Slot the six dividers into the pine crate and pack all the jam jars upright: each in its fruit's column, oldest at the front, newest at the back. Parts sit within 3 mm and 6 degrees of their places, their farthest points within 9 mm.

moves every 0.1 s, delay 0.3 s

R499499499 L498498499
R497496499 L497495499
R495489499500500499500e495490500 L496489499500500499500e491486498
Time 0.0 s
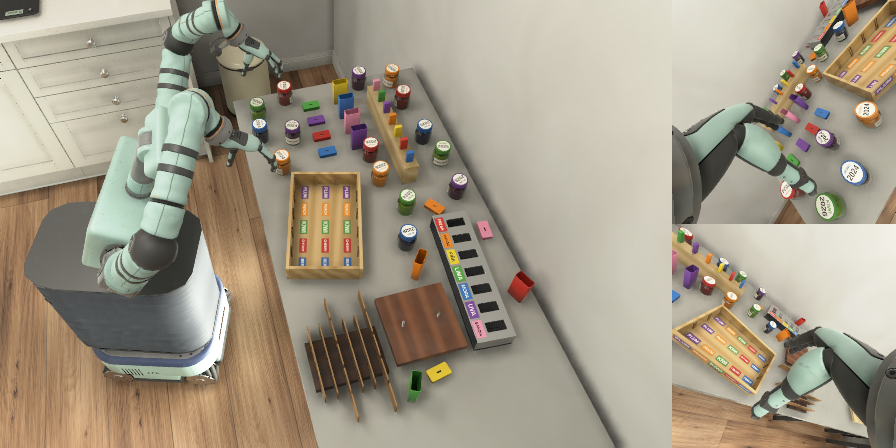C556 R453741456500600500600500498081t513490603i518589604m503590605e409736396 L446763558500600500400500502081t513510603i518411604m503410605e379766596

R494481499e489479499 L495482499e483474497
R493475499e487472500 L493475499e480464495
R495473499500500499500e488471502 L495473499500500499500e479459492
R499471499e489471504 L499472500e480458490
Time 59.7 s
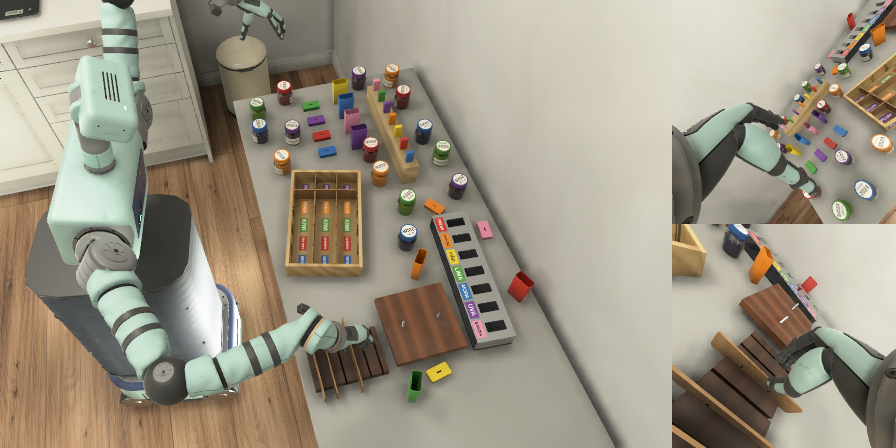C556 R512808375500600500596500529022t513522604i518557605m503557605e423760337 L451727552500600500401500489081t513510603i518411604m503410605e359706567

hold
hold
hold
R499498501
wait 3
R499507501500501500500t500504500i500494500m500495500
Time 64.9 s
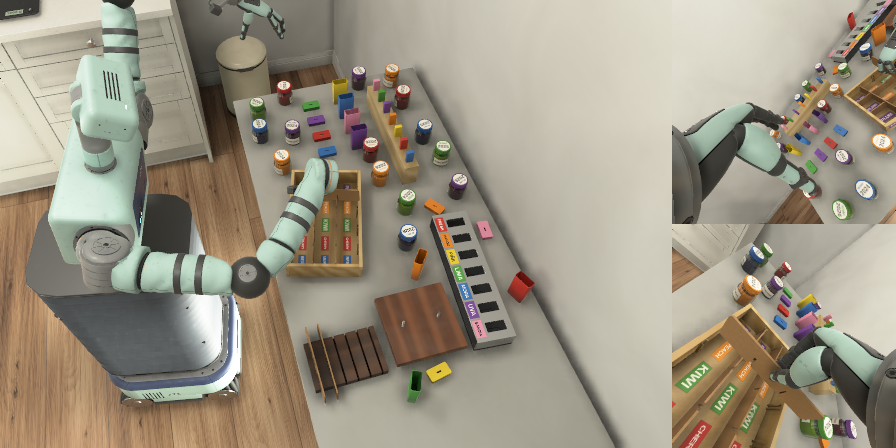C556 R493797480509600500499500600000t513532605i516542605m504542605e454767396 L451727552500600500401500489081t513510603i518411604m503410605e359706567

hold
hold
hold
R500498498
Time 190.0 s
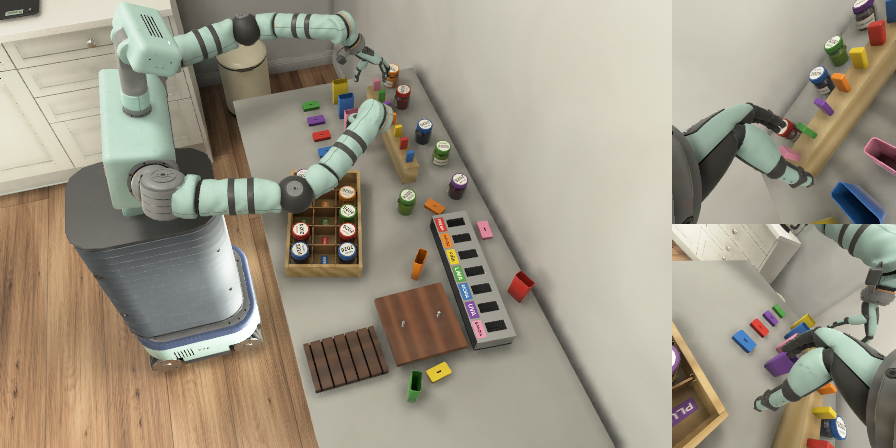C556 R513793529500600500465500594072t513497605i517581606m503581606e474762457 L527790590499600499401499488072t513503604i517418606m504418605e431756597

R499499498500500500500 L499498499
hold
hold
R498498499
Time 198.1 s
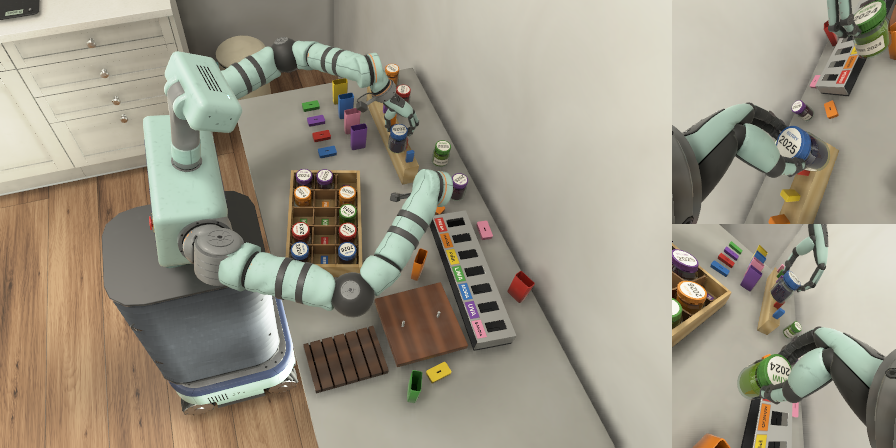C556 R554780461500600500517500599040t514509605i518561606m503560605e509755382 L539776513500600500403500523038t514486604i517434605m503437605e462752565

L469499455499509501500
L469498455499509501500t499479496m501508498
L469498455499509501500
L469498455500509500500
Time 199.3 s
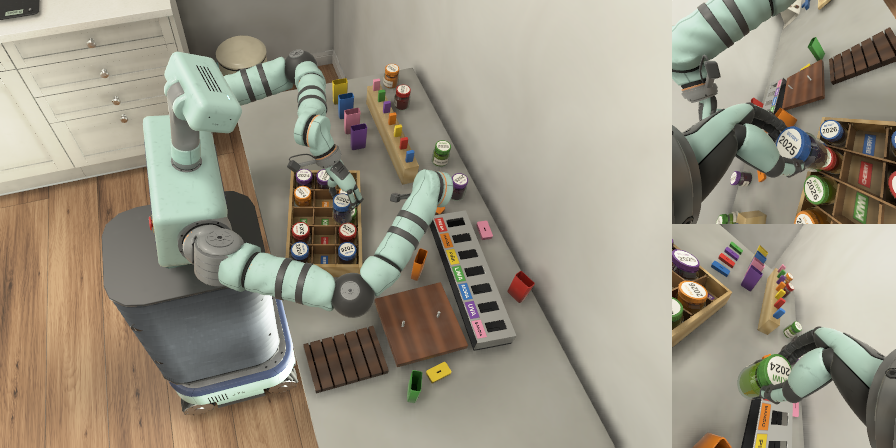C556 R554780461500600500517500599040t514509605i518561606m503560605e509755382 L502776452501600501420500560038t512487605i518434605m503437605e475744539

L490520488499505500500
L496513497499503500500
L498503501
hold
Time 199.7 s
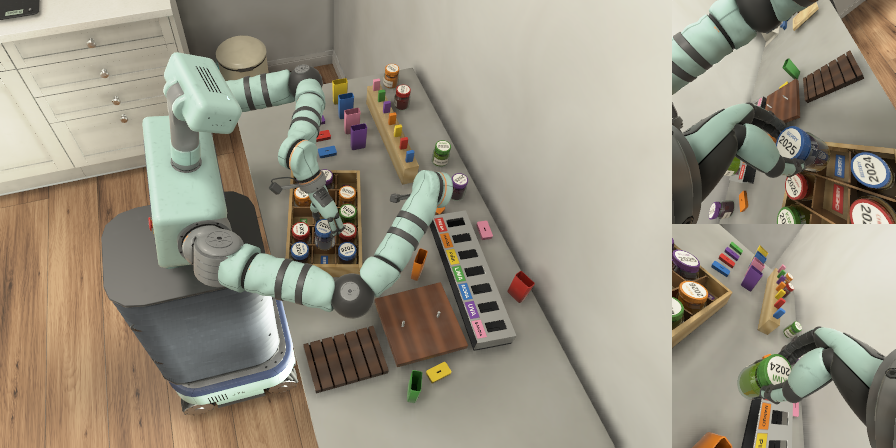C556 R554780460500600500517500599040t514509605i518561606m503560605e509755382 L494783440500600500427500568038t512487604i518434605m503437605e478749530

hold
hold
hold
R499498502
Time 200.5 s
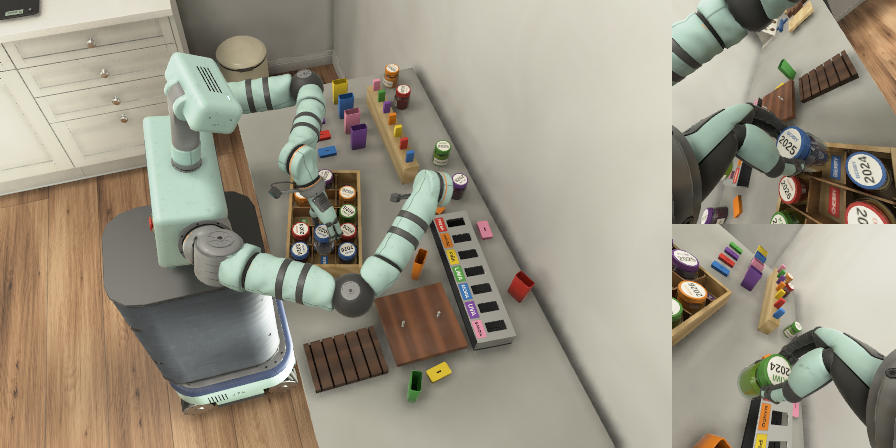C556 R554780461500600500517500599040t514509605i518561606m503560605e509755382 L494785440500600500428500569038t512487604i518434605m503437605e478751531

Rt500522496i499486496 L498500501
L498508503
L497518505
L497528505499500501500
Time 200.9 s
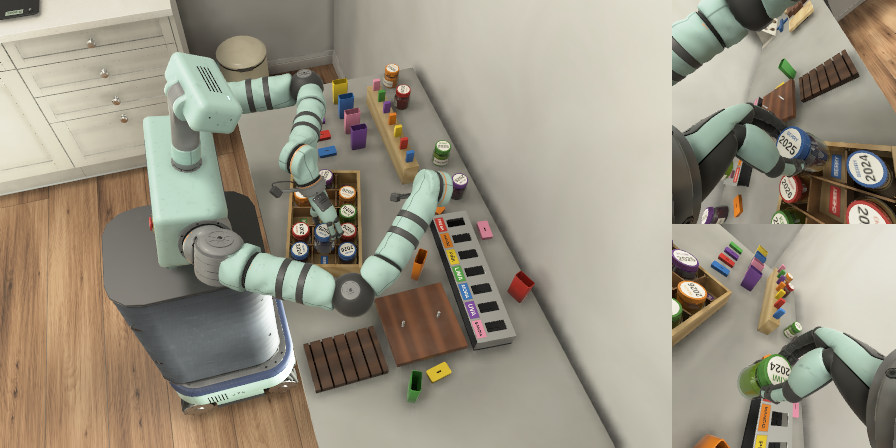C556 R554780461500600500517500599040t513509605i518561606m503560605e509755382 L494785440500600500428500569038t512487604i518434605m503437605e478751531

L498535503
L499533501500500500500
L498527500
R498497500 L498519500
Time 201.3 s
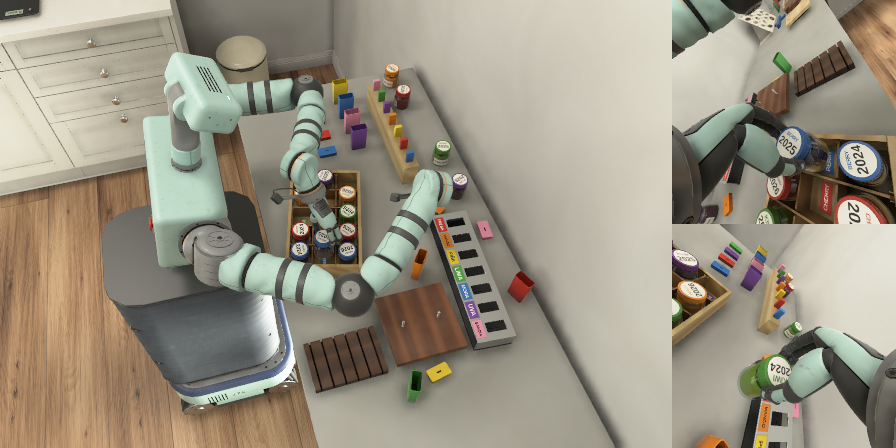C556 R554780461500600500517500599040t513509604i518561605m503560605e510755382 L494798442499600499428500569038t512487604i518434605m503437605e478760533

L498511500
L498504501t503479496i500513498
hold
hold
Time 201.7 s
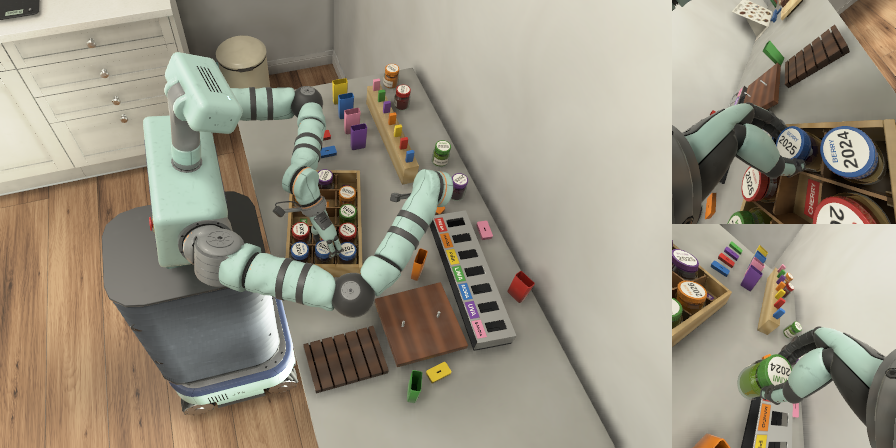C556 R554780461500600500517500599040t513509604i518561605m503560605e509755382 L494807442499600499428500569038t512487604i518434605m503437605e478767533

hold
L499496500
Rt502522496m501492497 L499495500
L499495500
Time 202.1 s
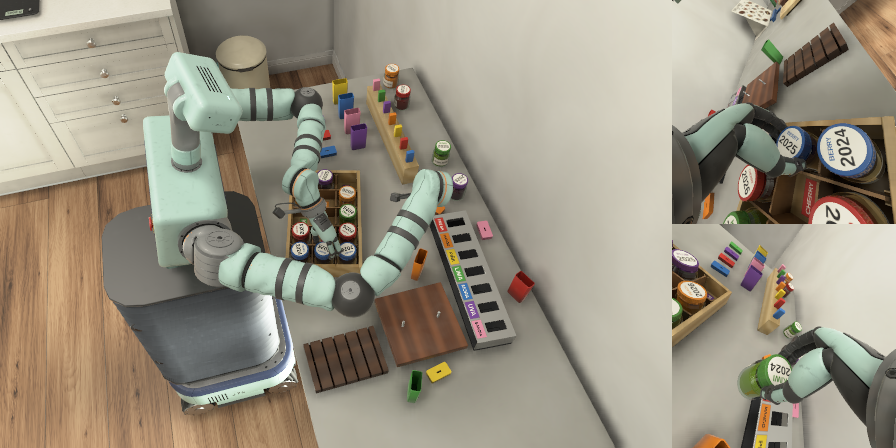C556 R554780461500600500517500599040t513509604i518561605m503560605e509755382 L494808442499600499428500569038t514487605i518434605m503437605e478768533

L500497500
L499500500
L498502500
hold
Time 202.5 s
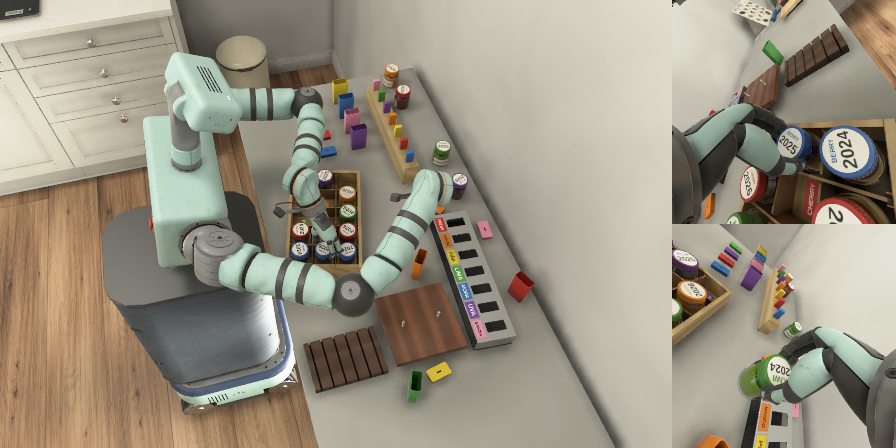C556 R554780461500600500517500599040t513508604i518561605m504560605e509755382 L494807441499600499428500569038t514487605i518434605m503437605e478767533

hold
L499499501t500484497i499510499m500506498
Lt500494500i500503500m500502500
Lt500501500i500499500m500499500
Lt500501500i500499500m500499500
Lt500501500i500498500m500498500
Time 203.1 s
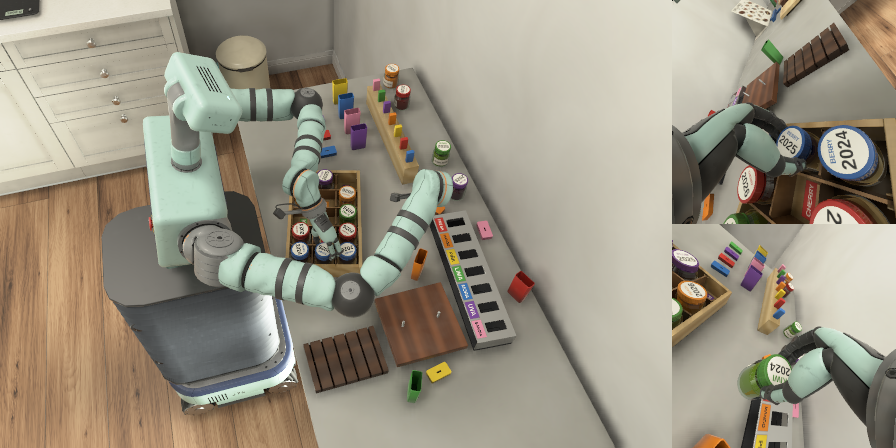C556 R554780461500600500517500599040t513508604i518561605m504560605e509755382 L494808441499600499428500569040t514488605i518433606m503437606e478768532

Lt500502500i500498500m500497500
Lt500505500i500495500m500492500
Lt499510500i500490500m500485500
Lm500484499
Li499495500m500487499
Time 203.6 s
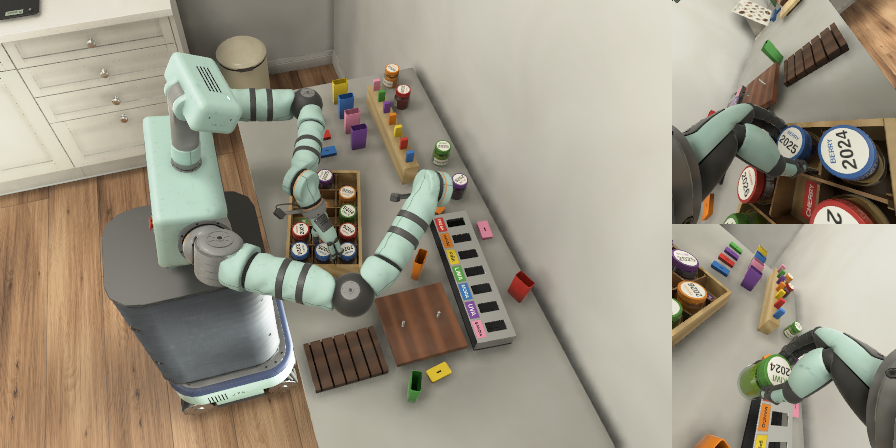C556 R554780461500600500517500599040t513508604i518561605m504560605e510755382 L494808441499600499428500569044t514490605i518431606m503435606e478768532

Lm500492498
Lm500496499
L499497501m500500499
L499491501m500505501
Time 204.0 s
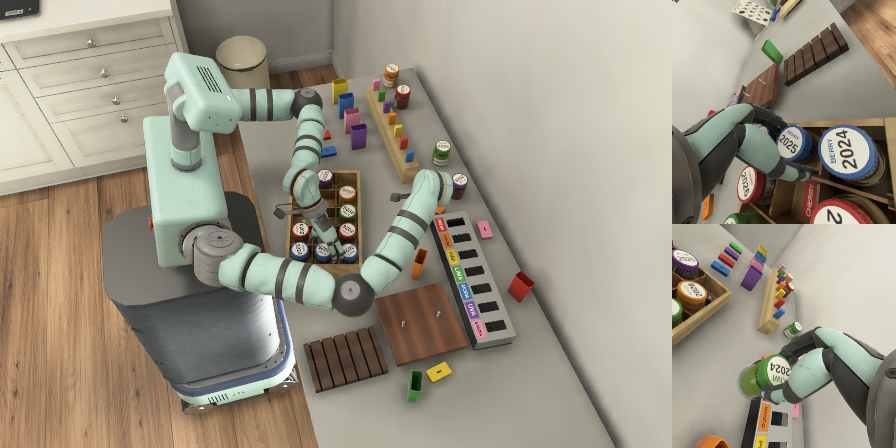C556 R554780461500600500517500599040t513508604i518561605m504560605e509755382 L494808441499600499428500569066t513499605i518422606m504418605e478768532

L499483501m500506501
L500472504500498500500m500506502
L502464510500495500500m500503501
L507465523500492500500m500501500e496479518
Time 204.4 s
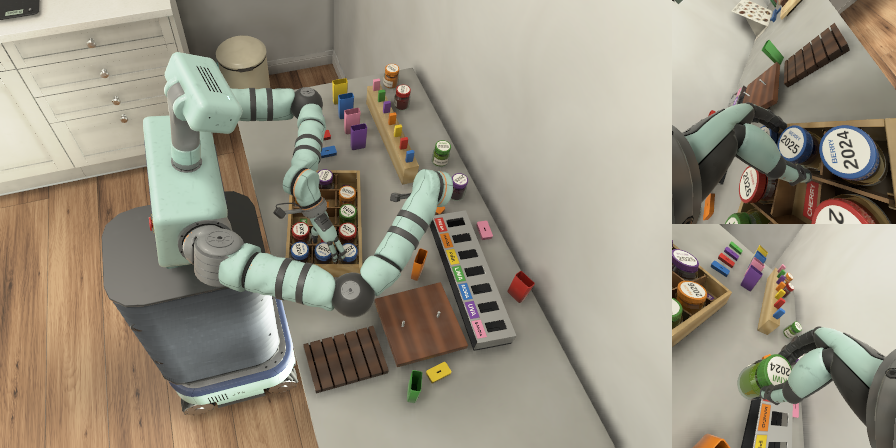C556 R554780461500600500517500599040t513508604i518561605m504560605e509755382 L494806441499600499428500569067t513499605i518422606m504418604e478765533

L512472536500490500500
L516484545500490500500
L518494549500490500500
L518498550500489500500
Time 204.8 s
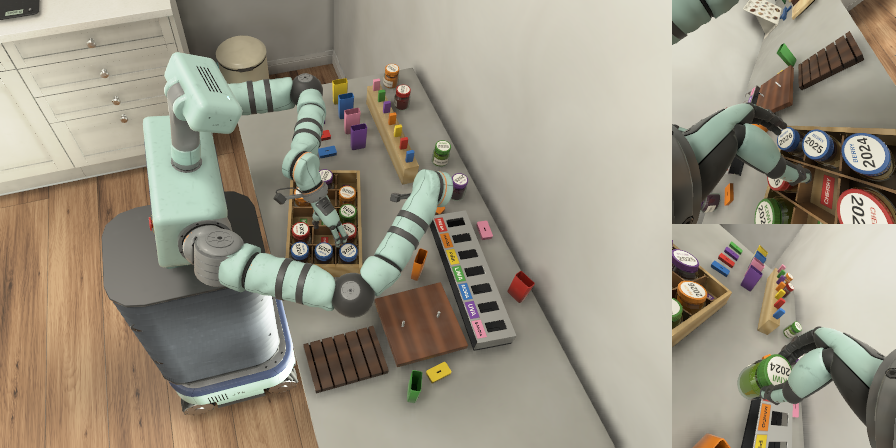C556 R554780461500600500517500599040t513508604i518561605m504560605e509755382 L497792449499600499422500562065t513499605i517422606m504422605e476755540

L518498549501489500500
Rt503523497 L518498549501489500500
R496497500 L518498548501489500500
R486497502500496500500 L518499549501490500500
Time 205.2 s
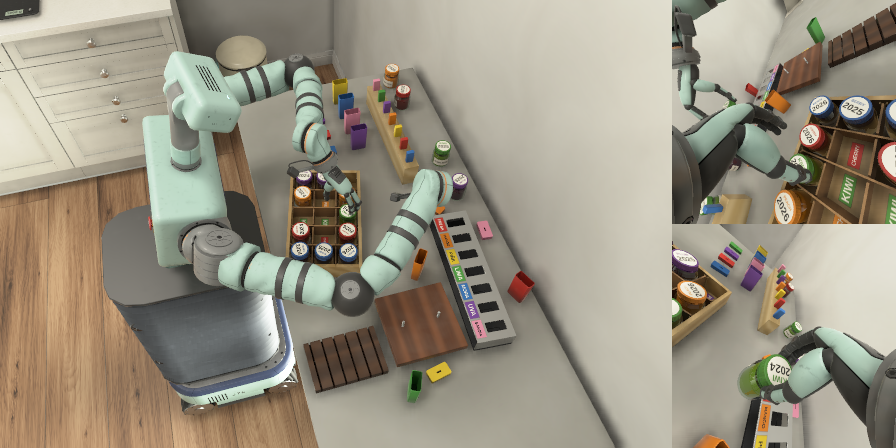C556 R554780461500600500517500599040t513508604i518561605m504560605e509755382 L505790470499600498413500549065t513499605i517422606m504422605e468755557

R474498505500491500500 L518499549501490499500
R462498507500487500500 L518498549501489499500
R453497507500484500500t500523497m500493498 L518498549500489500500
R449497507500482501500 L518498548500489500500e483506516
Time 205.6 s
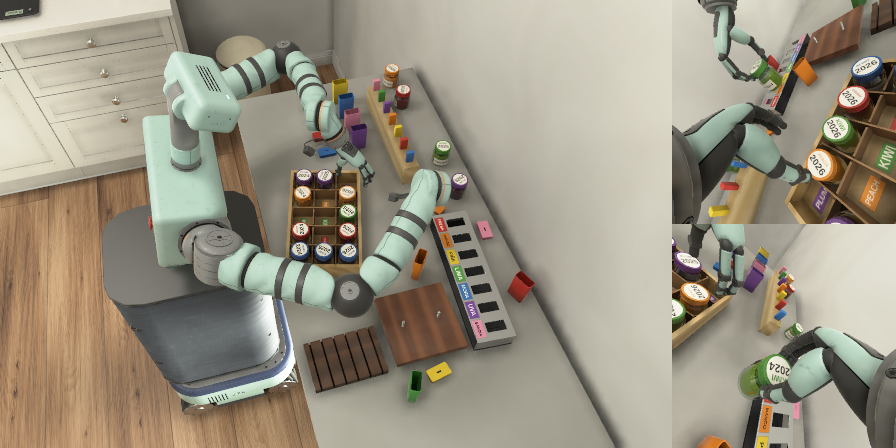C556 R550780462500600500513500599040t515508605i518561605m504560605e509756380 L513790492499600499406500535065t513499605i517422606m504422605e459755569

R447498508500482501500 L518499549501489500500
R448498509500482501500 L518499549501490500500
R448498508500482501500 L518498549501490499500
R447498508500481501500 L519499548501489499500
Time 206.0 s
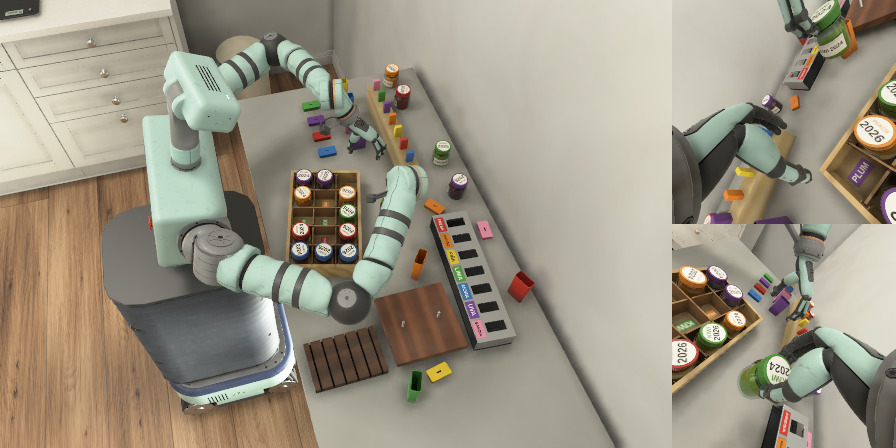C556 R530780465501600500488500599040t514508605i518561605m503560605e508756377 L521789514499600498402499518065t513499605i517422606m504422605e450756577

R447498508500481500500 L519498548501489499500
R448497508500482500500 L518498548501489499500
R448497508500482501500 L518498548500489500500
R448499508500481501500 L518498548500489500500
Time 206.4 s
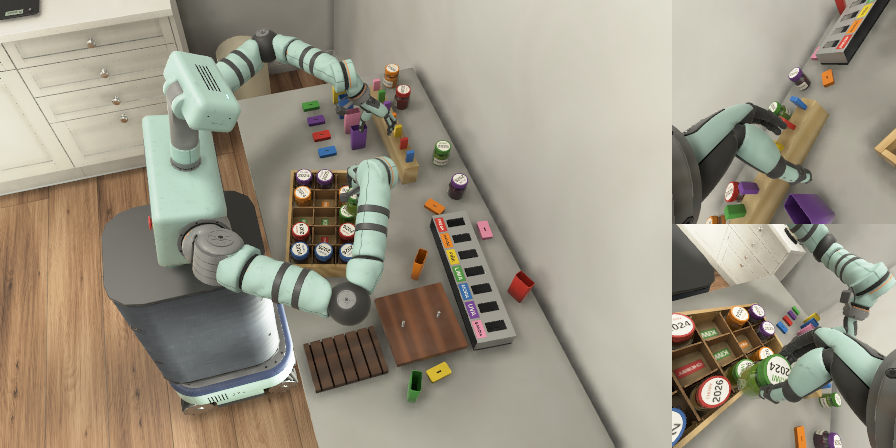C556 R507780468501600500462500592040t514508605i518561605m503560605e508757379 L530790536499600499400499502065t513499605i517422606m504422605e446756580

R451502508500482501500 L518499548501490499500
R462507506500485501500 L519499548501490499500
R475512503500489501500t500523496 L519498547501489499500
R487509501501494500500 L519497546501489499500
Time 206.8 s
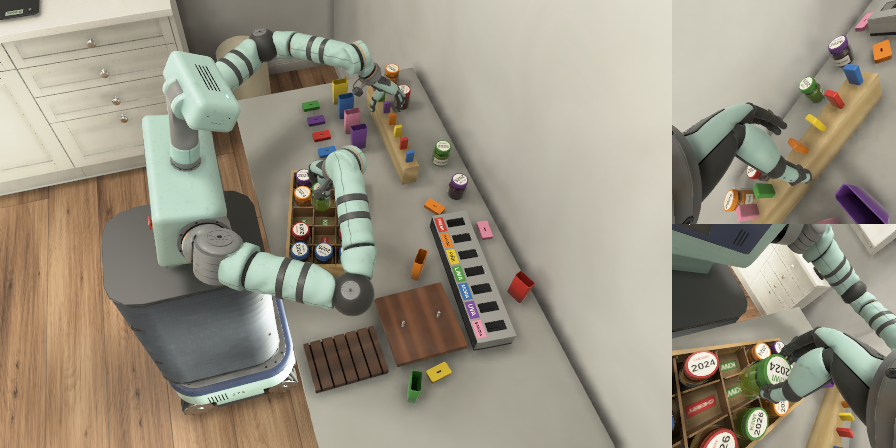C556 R485780471501600500438501578040t514508605i518561605m503560605e511758387 L538789558499600499401499486065t513499605i517422606m504422605e445757580

R496502500501498500500 L519498546501489499500
R499498499 L519503545501489499500
L517509540502490500500
L511518526502492500500
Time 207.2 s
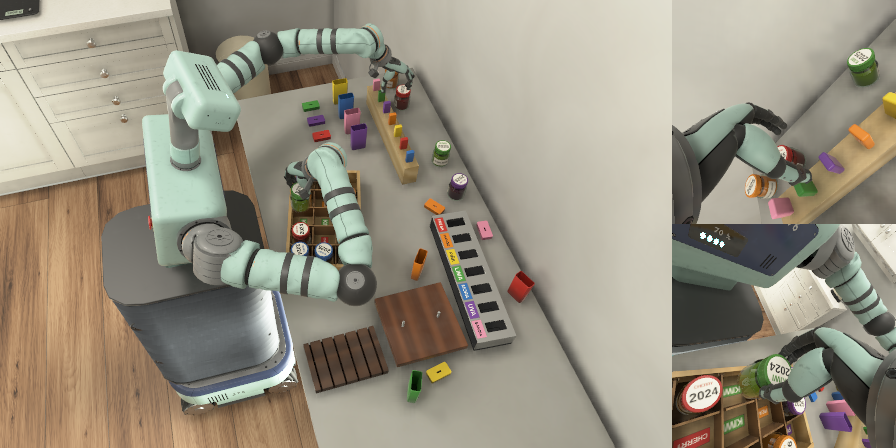C556 R476785472501600501428500569040t514509605i518561605m503560605e511761390 L546790580500600499404499470065t513499605i517422606m504422605e451757576

L505521512501494499500
L501514503501496499500
hold
hold
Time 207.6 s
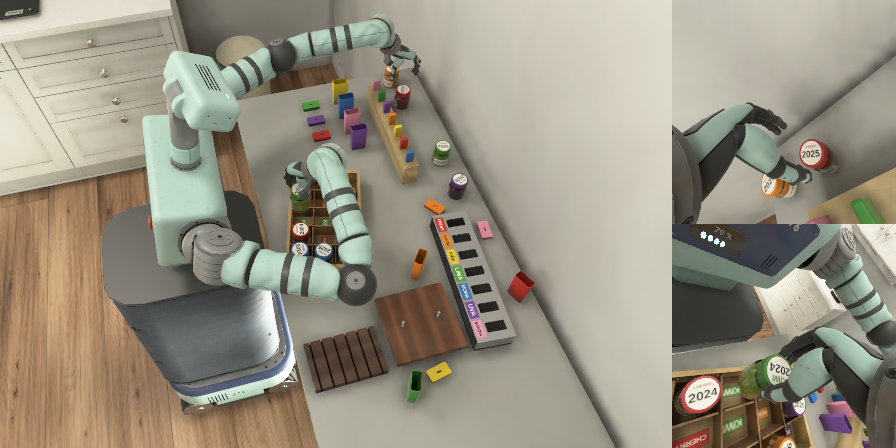C556 R476785472500600501428500569040t514509605i518561605m503560605e511761390 L552796596499600499409499458065t513499605i517422606m504422605e459759569

hold
hold
hold
R500498499 L498498497
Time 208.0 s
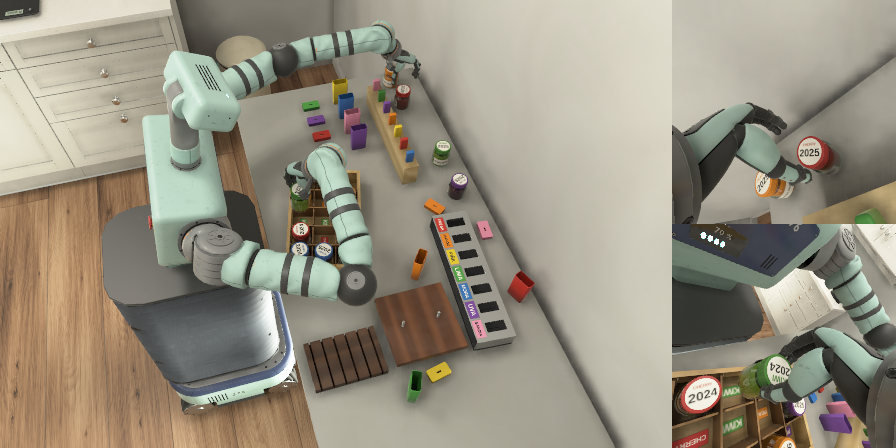C556 R476785472500600501428500569040t514509605i518561605m503560605e511761390 L552799596500600500410500456065t513499605i517422606m504422605e459760569

R500499498 L497497496
hold
hold
hold
R499508500
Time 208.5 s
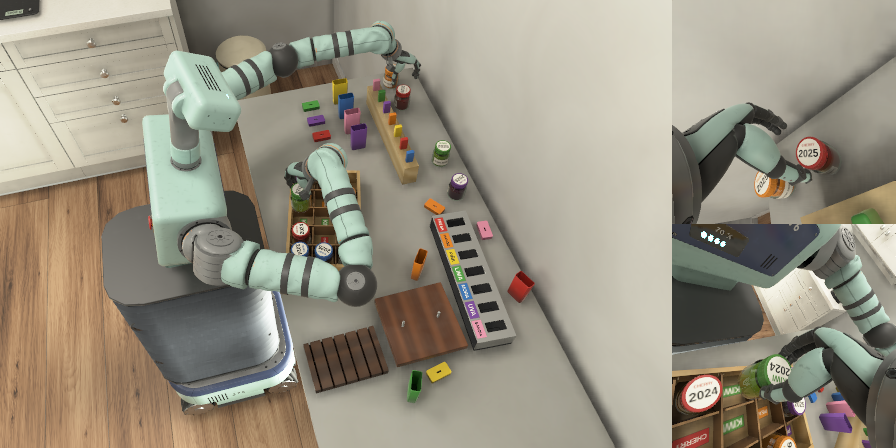C556 R476785472500600501428500569040t513509605i518561605m503560605e511761390 L552798596500600500410500456065t513499605i517422606m504422605e459760569

R499520500499499500500
R499530499
R499535499
R498532499
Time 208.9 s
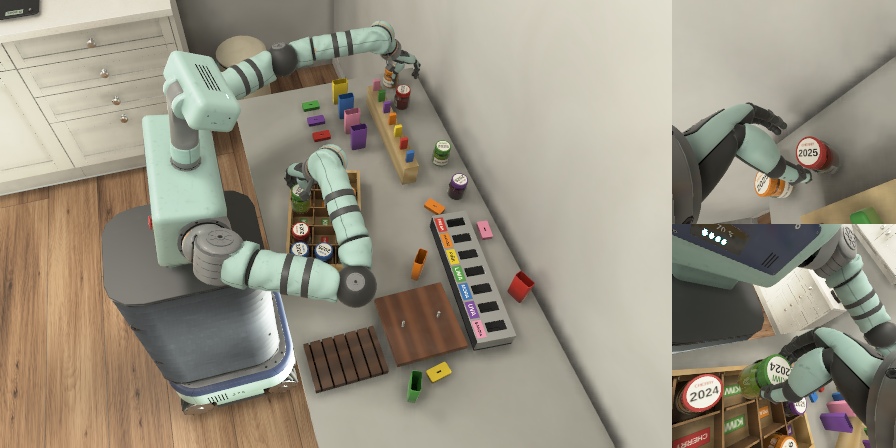C556 R476788472500600500428500569040t513509605i518561605m503560605e511764390 L552798596500600500410500456065t513499605i517422606m504422605e459760569

R498526499 L498498498
R498518499
R499511499
R499504499
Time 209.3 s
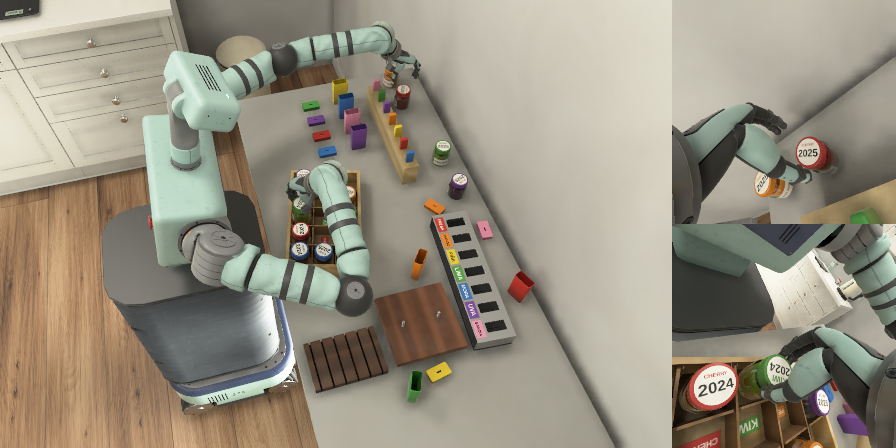C556 R476803472500600500427500569040t513509605i518561605m503560605e509775389 L552798596500600500410500456065t513499605i517422606m504422605e459760569

hold
R499498500
hold
R499499499t500517498i499490498m500494498 L498499499t500499500i500501500m500503500
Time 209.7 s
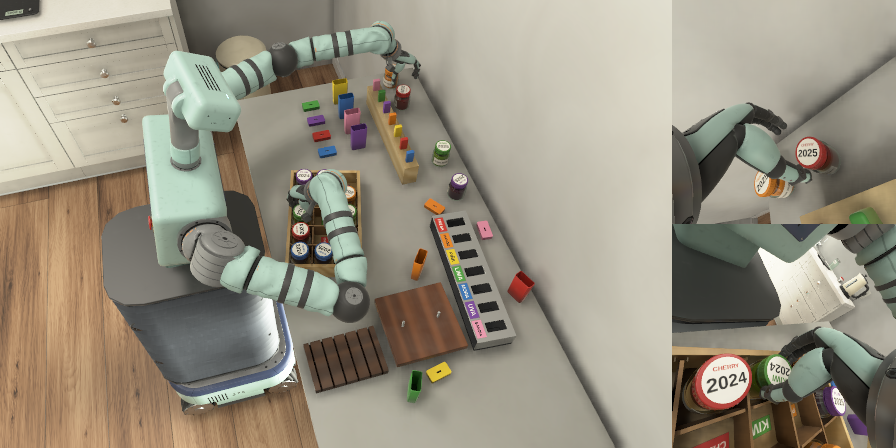C556 R476808472500600500427500569040t513509605i518561605m503560605e509777388 L552798596500600500410500456065t513499605i517422606m504422605e459760569

Rt500506500i500497500m500498500 L499504498t500497500i500503500m500505500
Rt500499500i500501500m500501500 L499510497m500505500
Rt500499500i500501500m500501500 L499515498t500497500i500503500m500505500
R499497499t500498500i500502500m500502500 L498518498t500497500i500503500m500505500
R500492499t500498500i500502500m500502500 L498517498t500497500i500503500m500505500
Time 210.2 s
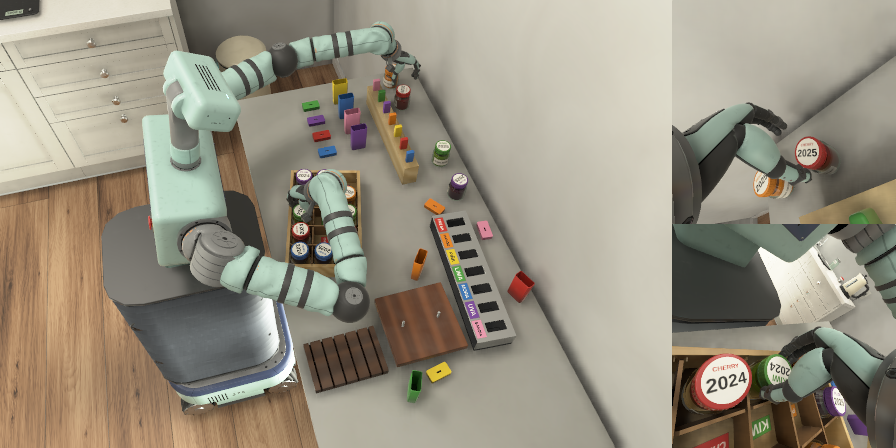C556 R476808472500600500427500569041t513508605i518562606m503561605e509777388 L552800595500600500410500456061t513498605i517424606m504426605e459761569

R501485499500501500500t500495500i500507500m500508500 L498513499t500497500i500503500m500505500
R505477499500504500500t500491500i500513500m500514500 L498506499t500497500i500504500m500505500
R509473498500507500500t500489500i500516500m500517500 Lt500497500m500505500
R507481498500505500500t499493500 Lt500497500i500504500m500505500
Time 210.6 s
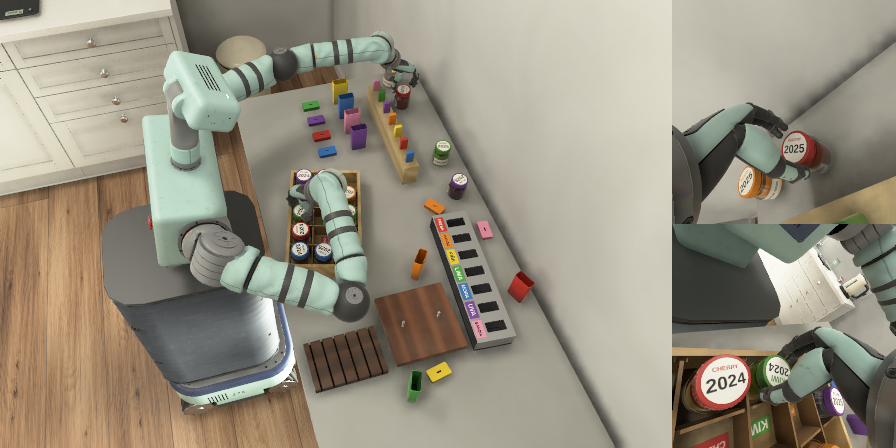C556 R477806472500600500428500569046t513505605i518564606m503563605e509775388 L552808595500600500410500456053t513495605i517427606m504431605e459765568

Rt499499499 Lt500496500i500504500m500505500
Li500504500m499500500
Lt500501500i500505500m500499500
R501498499500502500500 Li500505500
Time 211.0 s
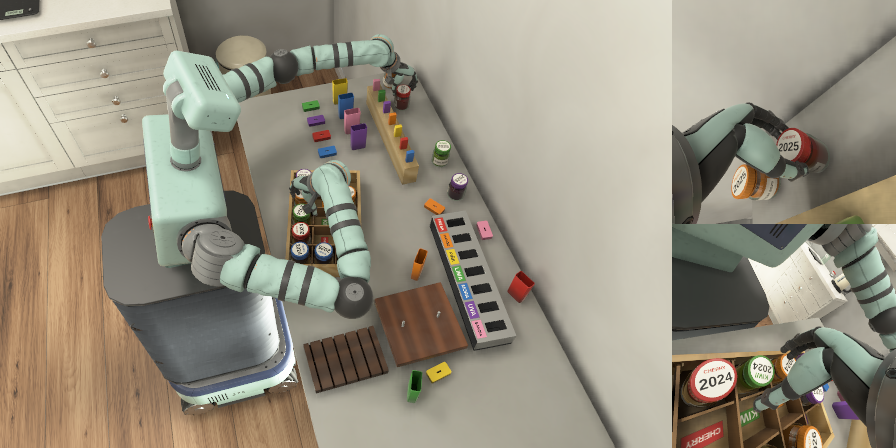C556 R480797472500600500432500574073t513495605i518580606m503580606e510769387 L552810595500600500410500456045t513492605i517431606m504437605e459765568

R511492497500508500500 Li500503500
R523486495500514500500 Lt500492499i500505499m500503499
R530489494500517500500 Lt501483498i500509498m500506498
R532494494500518500500 L498498498t501478496i500513497m500508498
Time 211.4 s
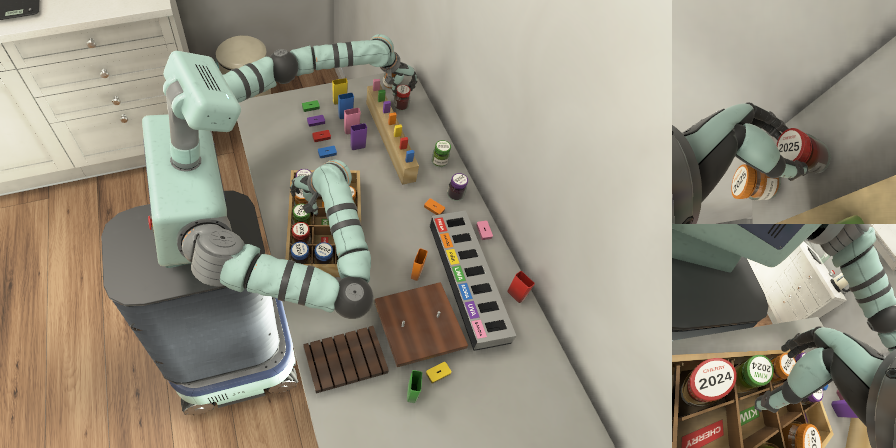C556 R481797472500600499435500576072t512497604i518581606m503581605e510768385 L552810595500600500410500456044t513492605i517436606m504436605e459765568

R533497495501518500500e496501487
R533499494500518499500e496502489 Lt501478496i500515497m500508499
R533499494500518499500
R533498495500518499500 Lt502479496
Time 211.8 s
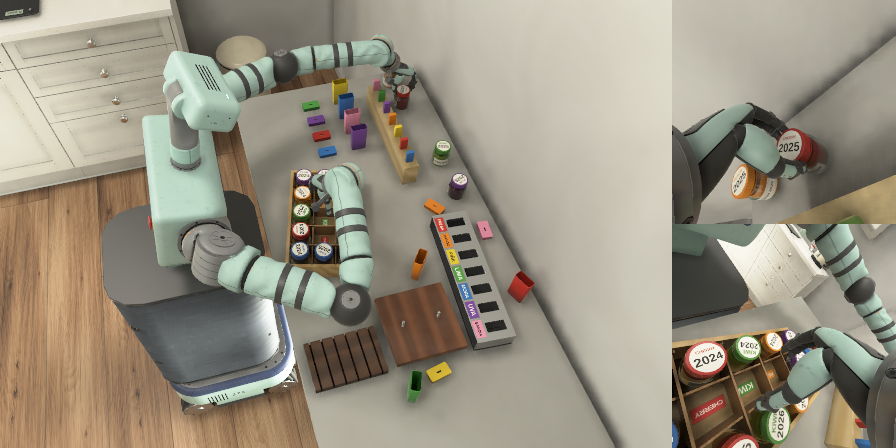C556 R494793470499600500456500590072t512497604i518581606m503581605e508765379 L552810595500600500410500456039t513489604i518437605m503438605e459766569

R532499494500518500500 Lt502478496
R532499494500518499500
R533499495500518499500
R533498495500518499500 L498497499
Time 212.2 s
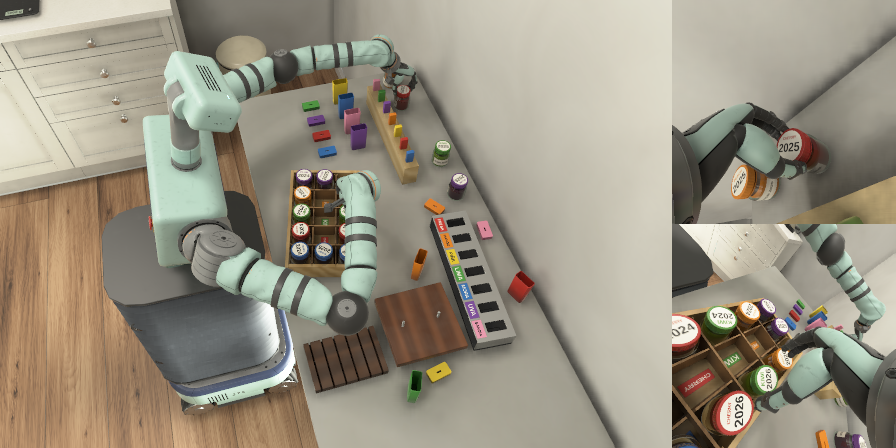C556 R510793468499600500483500598072t512497604i518581606m503581605e506764375 L553810595500600500410500456039t513489604i518437605m503439605e459766569

R532498494500518499500 L498490499
R532499494500518500500 L498481499
R532499494500518500500 L498469498500502500500
R531498494500518499500 L497457498500505500500
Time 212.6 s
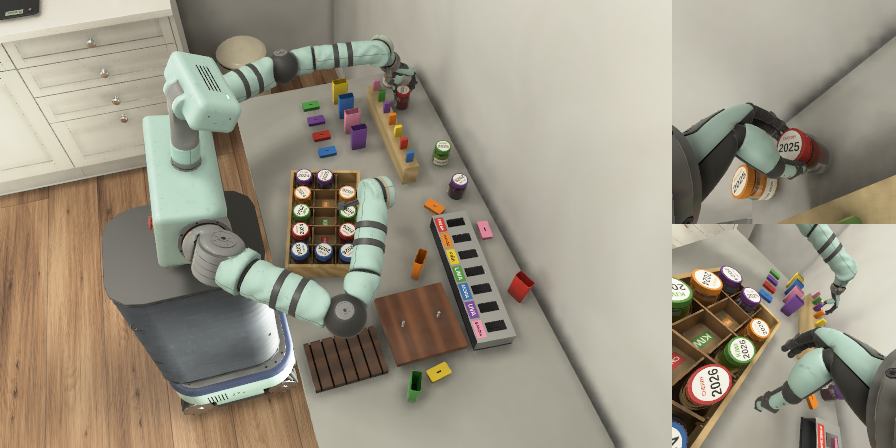C556 R525793466500600500510500599072t512497604i518581606m503581605e506762373 L553809595500600500410500456039t513490604i518437605m503439605e459765569

R531498495500518499500 L497448498500508500500
R532498495500518499500 L496446496500509500500
R532499495500518499500 L491452484500509500500e496480502
R532499495500518499500 L485461471500510500500e486487513
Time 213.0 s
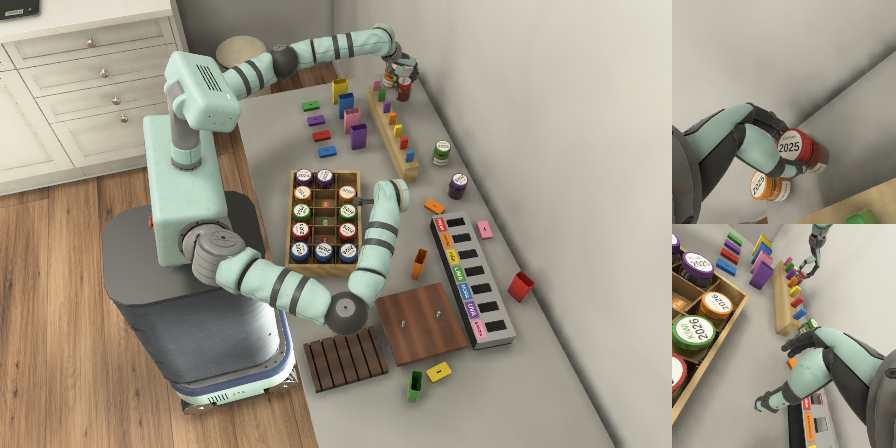C556 R540794464499600500537500593072t512497604i518581606m503581605e507761375 L552795595500600500408500460039t513490604i518437605m503439605e459757569

R532498495500518499500 L480477460500510500500e481495518
R532498495500518499500 L476491453500510500500e479501519
R532499494499518499500 L475498450499510500500
R532499495499517499500 L476499449499510501500
